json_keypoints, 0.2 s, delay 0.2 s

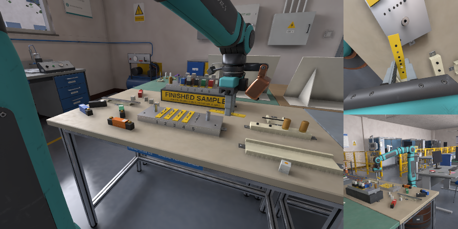R 572 -184 904, -1 -6 -100, 97 -24 1, 23. Base. Camera 24 -192 1107, 85 35 -39, 38 -92 1
{"arm": {"points": [572.8, -176.7, 1023.9, 551.5, -178.7, 903.9, 592.8, -189.1, 904.3]}, "base": [0.0, 0.0, 0.000]}

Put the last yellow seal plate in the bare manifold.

{"arm": {"points": [594.6, -136.9, 1024.3, 585.6, -144.5, 904.5, 604.0, -136.7, 904.3]}, "base": [0.0, 0.1, 0.000]}
